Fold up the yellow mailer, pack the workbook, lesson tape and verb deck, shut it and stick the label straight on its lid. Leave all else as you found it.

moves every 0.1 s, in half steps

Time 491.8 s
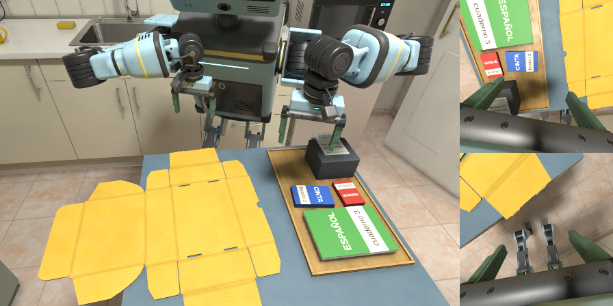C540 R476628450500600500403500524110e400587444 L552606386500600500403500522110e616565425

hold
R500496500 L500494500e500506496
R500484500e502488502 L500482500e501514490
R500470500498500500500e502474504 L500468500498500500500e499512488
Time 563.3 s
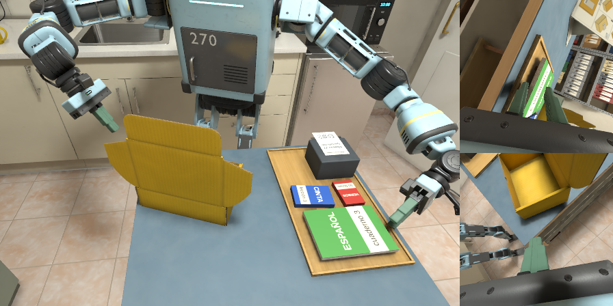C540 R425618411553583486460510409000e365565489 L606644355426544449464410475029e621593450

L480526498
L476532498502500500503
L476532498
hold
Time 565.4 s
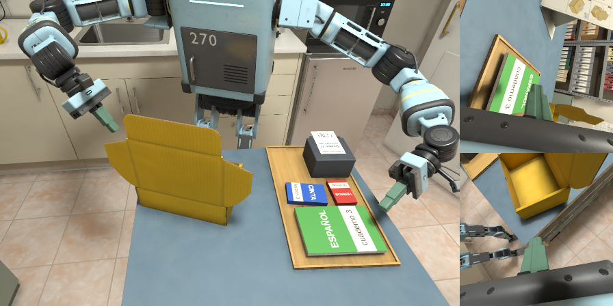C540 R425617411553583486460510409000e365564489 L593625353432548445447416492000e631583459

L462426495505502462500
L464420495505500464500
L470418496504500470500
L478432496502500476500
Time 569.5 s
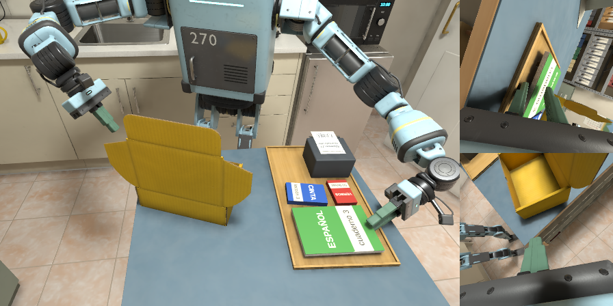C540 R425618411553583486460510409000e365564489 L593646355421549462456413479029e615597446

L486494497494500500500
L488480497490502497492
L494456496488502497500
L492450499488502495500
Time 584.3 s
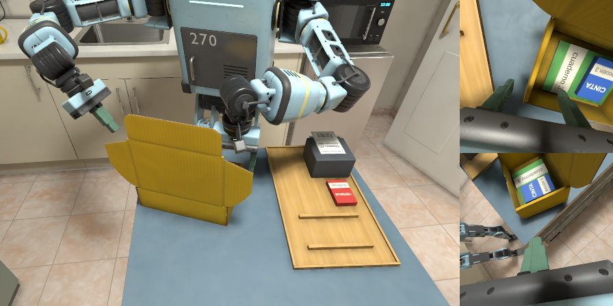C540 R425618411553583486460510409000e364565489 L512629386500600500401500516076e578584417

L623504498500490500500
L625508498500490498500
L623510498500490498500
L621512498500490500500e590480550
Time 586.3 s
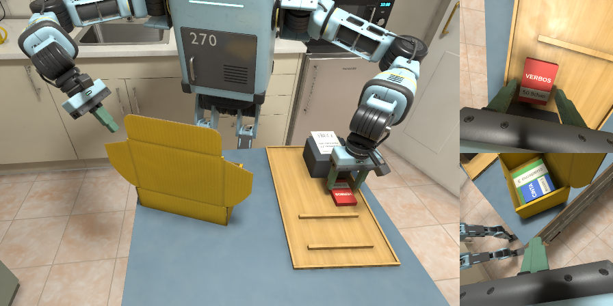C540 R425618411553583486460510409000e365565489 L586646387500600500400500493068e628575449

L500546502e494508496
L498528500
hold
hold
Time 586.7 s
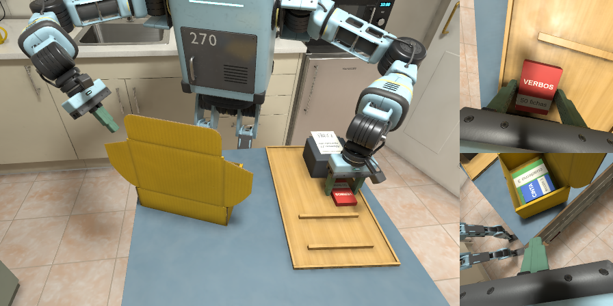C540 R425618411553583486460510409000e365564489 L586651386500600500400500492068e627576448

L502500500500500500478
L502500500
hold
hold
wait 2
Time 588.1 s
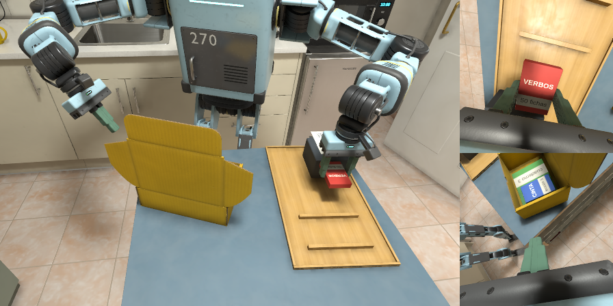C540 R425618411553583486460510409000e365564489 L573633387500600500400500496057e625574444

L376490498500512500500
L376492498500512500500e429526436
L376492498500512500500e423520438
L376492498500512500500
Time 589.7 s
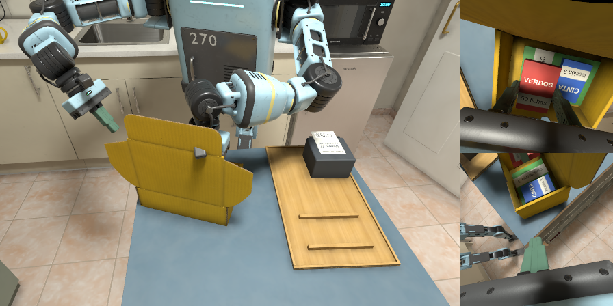C540 R425618411553583486460510409000e365565489 L490630382500600500403500526057e559583415

hold
hold
R500500500500500498500 L500518500
R500500498 L500538500
R500500494498500498500 L500564500
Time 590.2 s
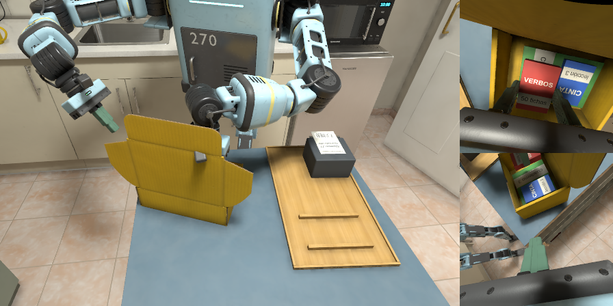C540 R425618411554583486460511409000e365565489 L490634382500600500403500526057e559585415

R501496492496498496500 L500576500
R499496490496498496500 L500570502
R499496486497498494500 L498548500
R499496484497498494500 L500524500
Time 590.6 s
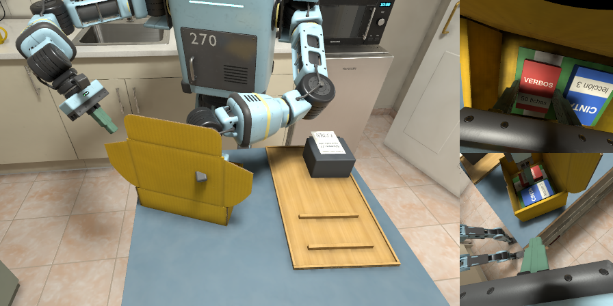C540 R425617408557581485462509408000e365566488 L490648382500600500403500526058e558591418

R497498482497498492500
R496496478495498490500
R498494474493498489500 L502512500500500500513
R498492474493498489500
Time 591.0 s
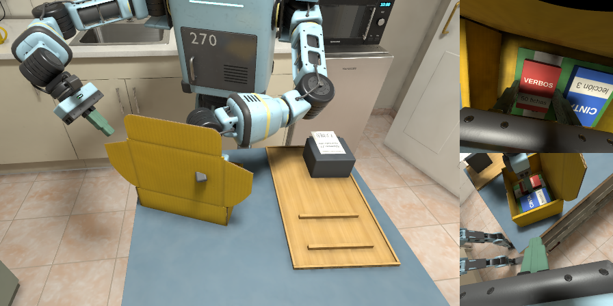C540 R424616404563576483464509407000e366568486 L490648382500600500403500526062e558591418

R498492472493498489500 L500504500
R496490474493496489500 L500472498
R498492476493496487500 L500446500e507472489
R498492474493498487500 L504414498500502502500e513458485
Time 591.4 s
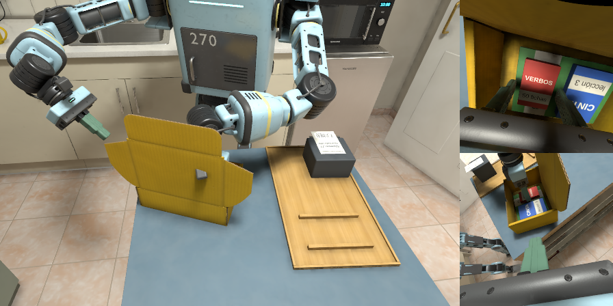C540 R424614398570569481467507406000e368571484 L490644382500600500403500526070e559589417

R498494474493498489500 L512400499502508506487e525458486
R498494474493496489500 L537418495501522516500e563472493
R498494474495496490500 L561450493500536526481
R500492474495498490500 L577466492499546534500
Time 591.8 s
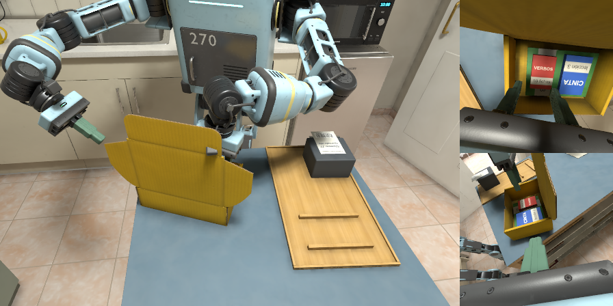C540 R423613392576562480470505405000e371574480 L497627381489599501409489541045e572583415

R498490474493498489500 L579468492497550538489
R498494476493498487500 L571472488495550538500
R498494476493498489500 L562474481491548537491
R500494474495496492500 L550478474487546537500
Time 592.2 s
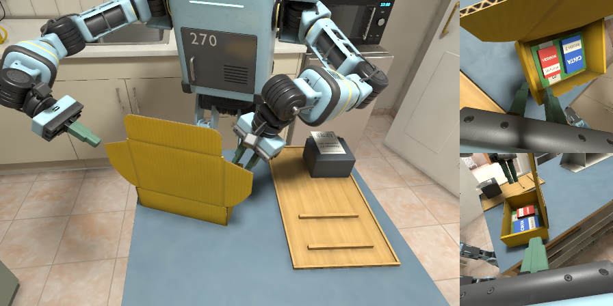C540 R423611387581554478472502404000e375576476 L513620378462592506437470571025e593584422

R502496476495496492500 L543478467483544537494
R508496479497498494500e518500481 L535480461479542538500
R510498481498500496500e515496483 L528482456477540540493
R513498483e515498485 L524482454475540540500
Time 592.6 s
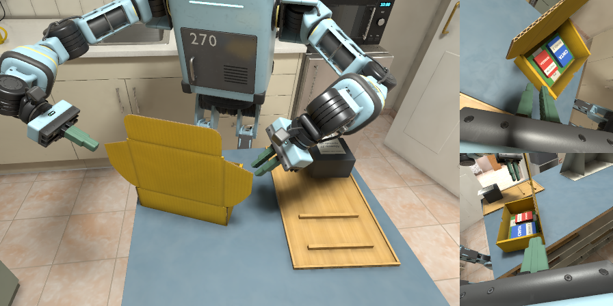C540 R424610382584550478474501403000e379577471 L521615370439579509473468591012e600586426

R513500485498500498500e515500487 L520480453473540540496
R513502487 L520482453472538542500
R511502491 L520484453472538542495
R509500493 L514484457475534536500
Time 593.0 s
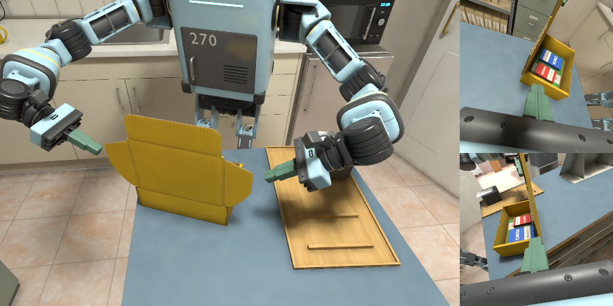C540 R427611379584549478474501403000e382577468 L526611360421559516509485598000e593587424

R506498495 L505484462477530530500
R504500496 L486490473484522521500
L465496481491510511500
L465500491
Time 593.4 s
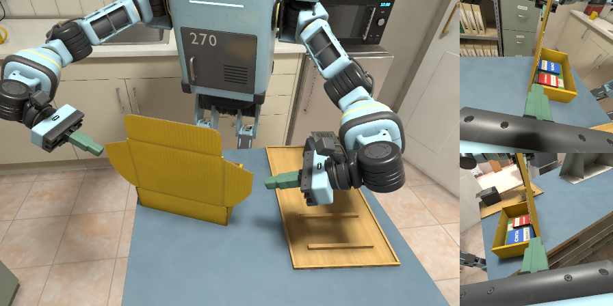C540 R428611378584549478474501403000e383577468 L523609353415547523526499597000e580583417

R500500500 L484500497
hold
hold
hold
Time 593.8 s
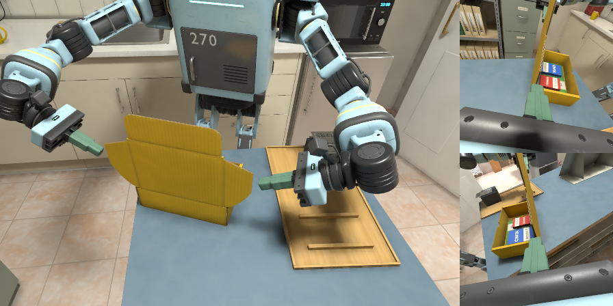C540 R428611378584549478474501403000e383577468 L521609353415547523526500597000e579583417

hold
hold
R500498500 L500500500
hold
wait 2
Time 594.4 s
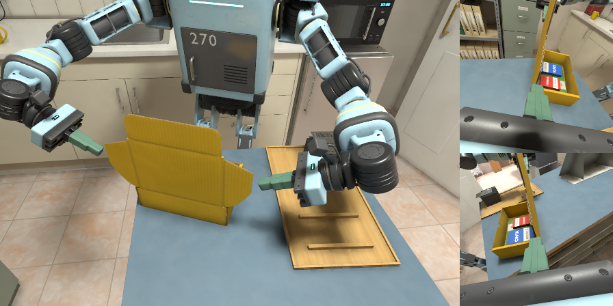C540 R428610378584549478474501403000e383577467 L521609353415547523526500597000e579583417

R514500499 L486500505500502500500
R528500500 L475500510
R529500510 L480500520
R524500522500502500500 L493500532
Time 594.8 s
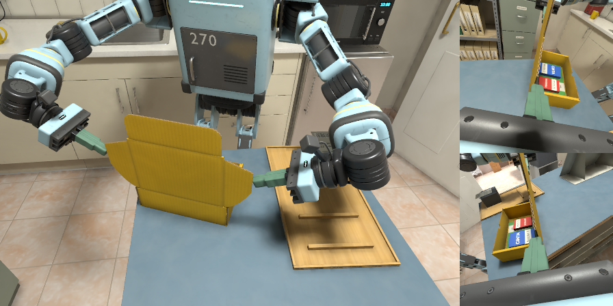C540 R432610380584549477473500404000e382577468 L518609356415547523526500597000e580585418

R535500535 L490498547
R547500542 L481498559e552530532
R561502539 L467498562
R570504530e493500507 L455502555
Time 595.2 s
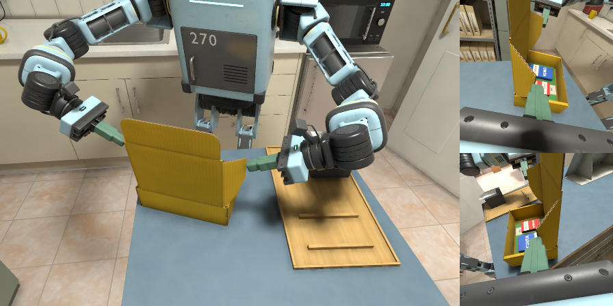C540 R441610388584549476473500404000e377579475 L514608368415547523526500596000e590592425

R573508512502498500500e507498491 L446504542
R566506497 L443502529
R528504496 L475502510
R480498502 L517500491
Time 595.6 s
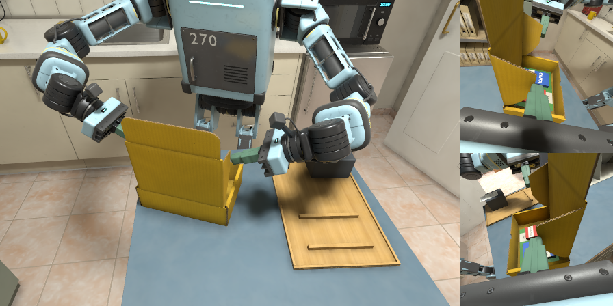C540 R451611388584549477474501404000e378579473 L507609372415547524527500596000e590595426

R444498503 L550500474
R426498498500500500516 L561500463500500500516
R437498483 L548500454
R458500469500500500535 L522500452500500500533
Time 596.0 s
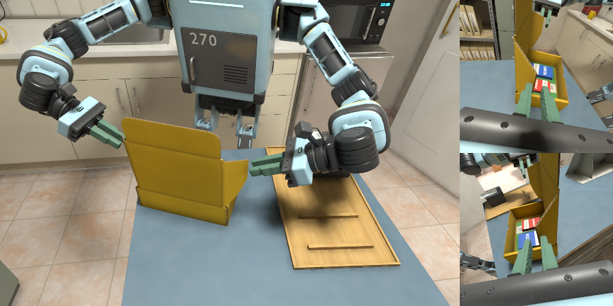C540 R437610386584549477474501404023e376579475 L517608364415547524526500596023e590592424

R475502460e525492470 L502502452
R483500457500500500532e531488462 L492502453500500500532
R488498455e539490459 L488500455
R495500457500500500509 L485500461
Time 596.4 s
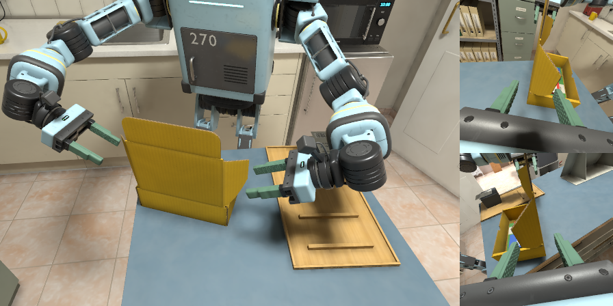C540 R433610377584549478474501403062e383577467 L516608354415546524527500596062e578585418

R522502472 L473500482
R553504488 L461502507
R570502500 L458500523
R572500504500502500485 L462498527
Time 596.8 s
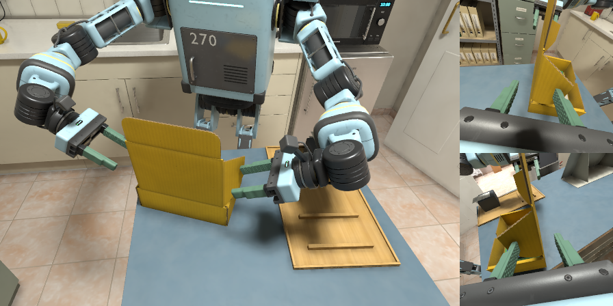C540 R445611375584549478474501403062e389578463 L508609356415547524527500596062e574585417

R564502503e504500496 L462500527
R554502500498500500468 L460500525500500500491
R534500497 L460500523e507512507
R516500495498500502466 L462500523500498500479e507510507
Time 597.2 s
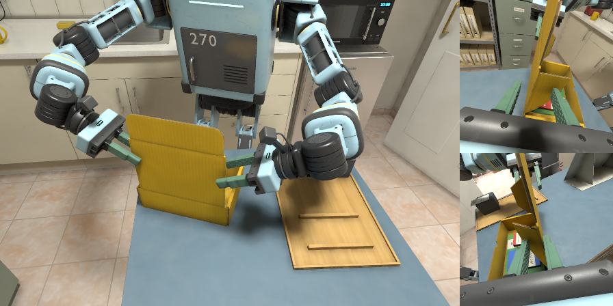C540 R454611374584549477474500404019e390578462 L499609361415547524527500596047e576589419

R506500495496500502500 L474500524496498502500
R504502494 L486500523494500503500
R502502496498500500500 L495502516496500502500
hold
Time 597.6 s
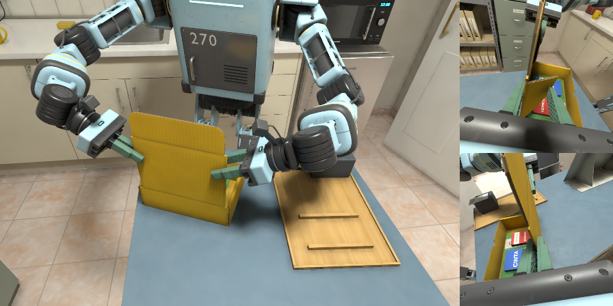C540 R454611374584549476474498403005e391578461 L497609365414547522526503596039e579592421

hold
R505506516477502506500 L504508520477500506500
R511512537455500512500 L509516539455500512500
R512518549447500514500 L514522549447500514500
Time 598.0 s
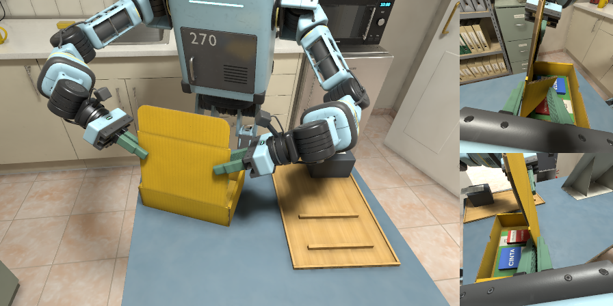C540 R456611379581548466476475406005e385580467 L498611370412546512525525593040e586597426

R510524547447500514500e449524560 L512524545447500514500
R509528543447500514500e459524557 L511528539447500516500
R509534541449500514500e470530554 L511530535447500516500
R507538539449498514500e478538550 L509536533447500514500
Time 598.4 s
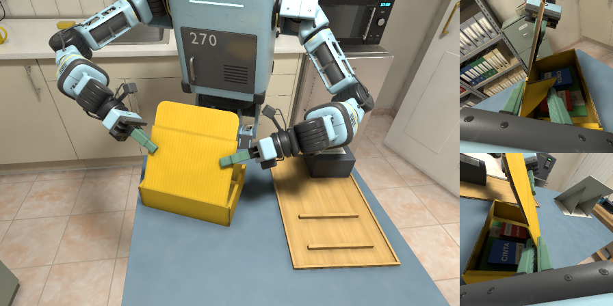C540 R459616388576538448481437425005e376586480 L501617379407537495521563575039e599607440

R505538535453498512500 L508534529451500512500
R502526522471500508500 L505522516469500510500
hold
R498506502500500500500
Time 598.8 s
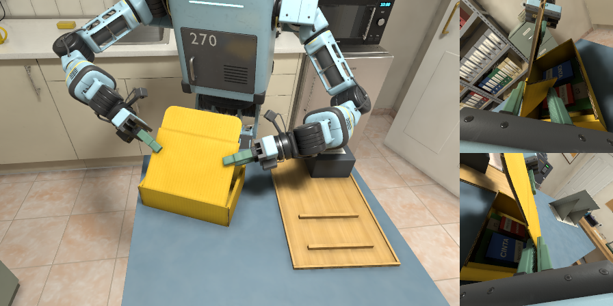C540 R460620392575532442484424437005e374591486 L502621382405530489517577562039e602613449

hold
hold
L527496492502502500507
L558492483504504498500
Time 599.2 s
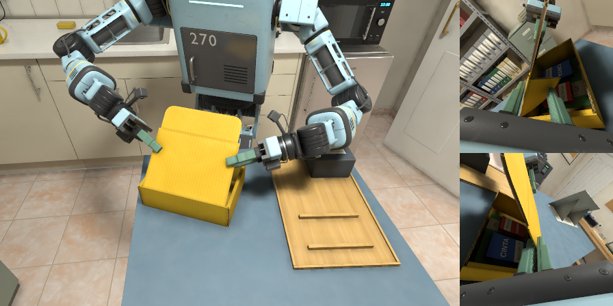C540 R460620392575532442484424438005e374591486 L506620381405531490518576562046e602613449

L572484478509500493500e535466495
L566476481515496485503e539452487
L541464493528492474500e534438473
R498506502500500502500 L513454507539488465500
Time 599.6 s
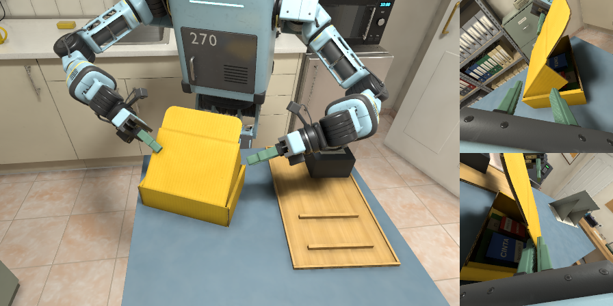C540 R460620392575532442484423438005e374591486 L517614378411546493525562575049e610603446

R498510504494500503500 L503450514543486459500
R499514508488500505500 L501450518545486460504
R499516508486500505500 L496450522543486459500
R499516508486500505500 L484454529535486459500
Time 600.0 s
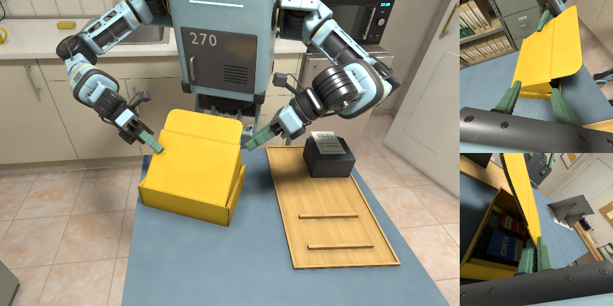C540 R460622393574528439487417445005e374594488 L516603383430571503530526592053e608589434

R498512506 L461466541522486458500
L435476553508490456504
L417486561495492457500
L409492561489494459500
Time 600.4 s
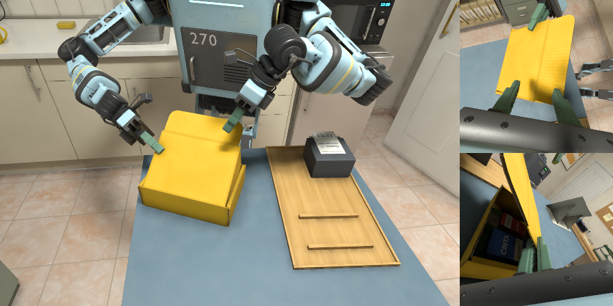C540 R460622394574527439488416448005e375596489 L502598395456590500529514595057e594582422

L400500548491494467500
L391510531492496473500
L388520515494498479500
L395526509495498486500
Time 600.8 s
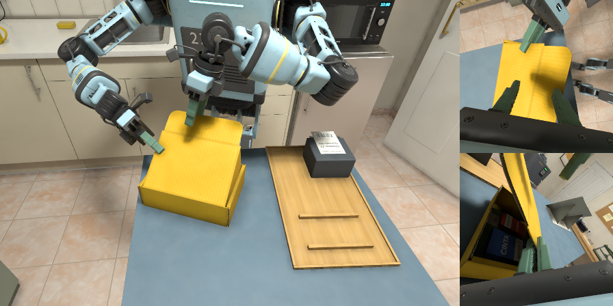C540 R460622394574527439488416448005e375596489 L478601401474596494529514595057e567577413

L436538517493498493500
L482548523486500503500
L503556518475500508500
L503558508467500511503
